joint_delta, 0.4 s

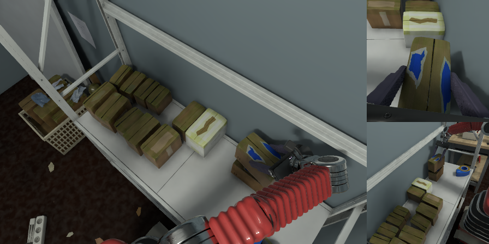R joints 20 44 69 40 77 -112, 704 -70 243, 13 62 -77, 98 -20 1, 87. Camera 307 -139 1095, 33 38 -86, 66 -75 -8

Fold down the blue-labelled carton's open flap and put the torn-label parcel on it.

R506520500501491481497
